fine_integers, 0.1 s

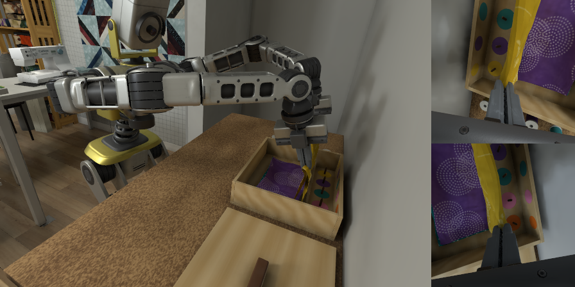R 608 61 948, 26 26 -93, 94 17 31, 2. L 574 254 948, 30 6 -95, -94 -16 -31, 2. Base. Camera 714 -485 1241, -52 73 -44, 80 60 5
60832,6052,94798,19162,23704,5738,178,57381,25391,94802,-22071,18558,-2880,180,0,0,0

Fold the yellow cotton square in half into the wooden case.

60762,6053,94655,19151,23704,5740,112,57309,25391,94702,-22073,18551,-2882,90,3,8,1
